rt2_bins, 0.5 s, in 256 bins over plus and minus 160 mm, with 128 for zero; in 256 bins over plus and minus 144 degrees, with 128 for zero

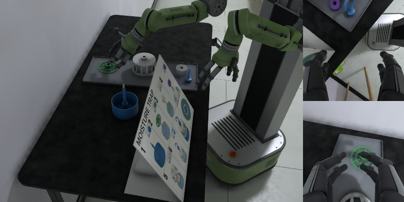R 644 -245 69, 62 -26 -74, -38 -93 1, 33, tips 18 -25 147, 18 24 146, -18 24 146, -18 -24 146. L 363 116 114, 9 -10 -99, -100 0 -9, 126, tips 18 74 147, 18 -74 147, -18 -74 147, -18 74 147. Base. Camera 988 761 823, -34 -64 -69, -89 46 1

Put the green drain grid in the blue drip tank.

0 132 115 150 127 125 141 188 128 128 128 128 128 128 128 128 128 128 128 128 128 128 128 128 128 128 0 128 128 128 128 128 128 128 128 128 128 128 128 128 128 128
